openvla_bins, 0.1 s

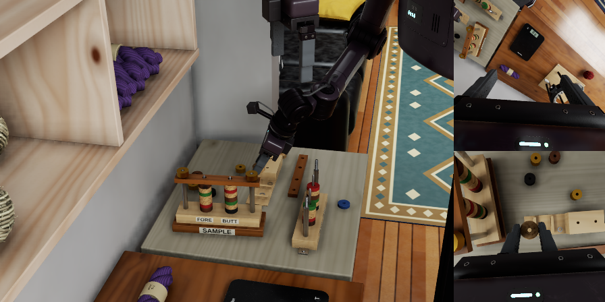R 83 35 1698, -38 69 62, 24 -57 78, 31. L 107 -150 1097, 4 86 50, 30 47 -83, 110. Base. Camera 1014, -4 -86 -50

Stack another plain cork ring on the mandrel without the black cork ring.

138 130 113 125 127 130 0 128 128 128 128 128 128 255 128 128 128
